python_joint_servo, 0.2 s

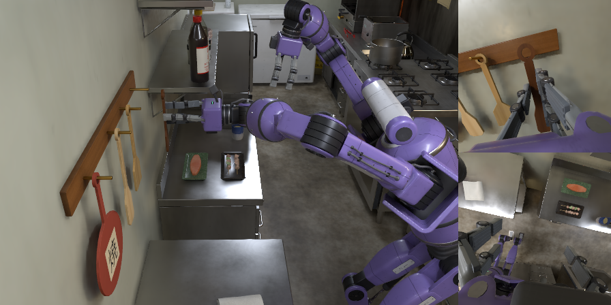R joints 169 88 -90 97 -59 115 -131, 465 -255 581, 20 1 -98, 0 -100 -1, 128. L joints 152 45 -111 88 29 -63 -73, 829 -40 553, 100 1 0, 1 -100 -1, 17. Torso joints 400. Camera 643 1163 1132, 0 -86 -51, -100 0 -1
right.servo_j([2.951, 1.542, -1.566, 1.699, -1.031, 2.012, -2.282])
right.gripper.move(0.128)
left.servo_j([2.654, 0.783, -1.930, 1.544, 0.504, -1.106, -1.275])
left.gripper.move(0.017)
torso.move(0.400)

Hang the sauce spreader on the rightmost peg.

left.servo_j([2.649, 0.763, -1.922, 1.454, 0.529, -1.047, -1.322])
left.gripper.move(0.000)
